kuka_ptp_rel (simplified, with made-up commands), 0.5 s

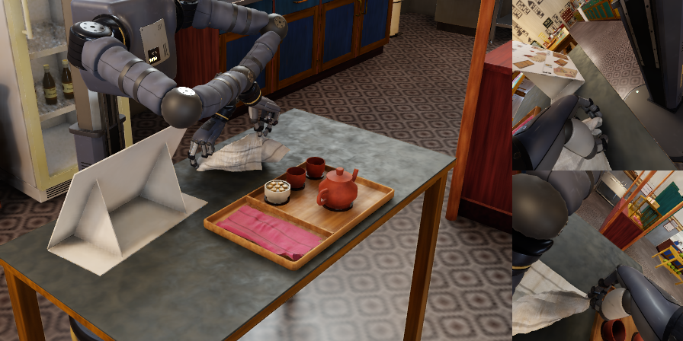R joints 75 19 -95 110 55 -52 30, 405 99 936, 0 0 -100, 35 94 0, 0, tips 16 41 123, 26 50 126, 6 53 123, -10 43 56, -22 42 51. L joints 71 44 -126 129 56 -28 -18, 216 78 814, 0 -1 -100, 33 94 -1, 38, tips 16 -26 123, 23 -74 125, 6 -83 125, -10 -40 61, -21 -40 55. Torso joints 746. Base. Camera 1073 -1495 1710, -35 81 -46, 92 40 0

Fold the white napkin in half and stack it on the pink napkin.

L: PTP_REL {A1 0.89, A2 0.35, A3 0.57, A4 1.57, A5 0.33, A6 -1.11, A7 0.75}
L: GRIP(36.5)
L: SET_thumb({thumb_x -0.7, thumb_y 2.5, thumb_z 0.8})
L: SET_index({index_x 0.0, index_y 1.3, index_z 0.2})
L: SET_middle({middle_x 0.0, middle_y 1.0, middle_z -0.1})
L: SET_ring({ring_x 0.1, ring_y -1.6, ring_z 0.3})
L: SET_little({little_x -0.6, little_y -0.5, little_z 0.4})
